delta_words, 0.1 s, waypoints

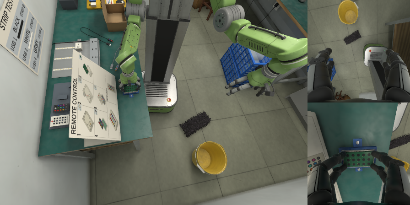R -87 771 433, 0 100 0, 99 0 16, 61, tips 18 -38 147, 18 39 147, -18 39 147, -18 -40 147. L 479 568 323, 0 100 0, -100 0 0, 126, tips 18 74 147, 18 -74 147, -18 -74 147, -18 74 147. Base. Camera 1584, 7 92 40, 100 -8 0

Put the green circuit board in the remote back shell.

R left 2 close 14t500510499i500485498m500485498r500516498 L right 0 tipaway 0 B500500500
